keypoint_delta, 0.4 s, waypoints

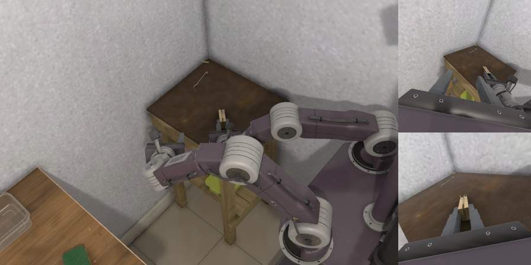R -5 1270 1085, -5 38 93, 100 0 5, 21. L -171 1077 870, 3 50 87, 100 0 -3, 60. Camera 2053, -6 77 63, 100 8 0

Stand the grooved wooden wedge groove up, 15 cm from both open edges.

R502484521516499500474499499
